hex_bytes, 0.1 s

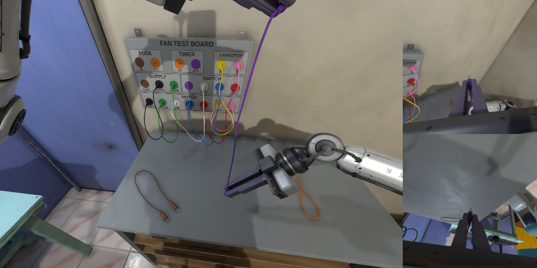R 86 413 229, -73 69 -3, 9 6 -99, 11. L 104 -13 268, 86 30 40, 50 -54 -67, 11. Base. Head 0 40. Camera 506, 0 64 77, 100 0 0

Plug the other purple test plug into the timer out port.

7877FB7B383A82F765FE97FE7537F58368117CCFFF800800800800800
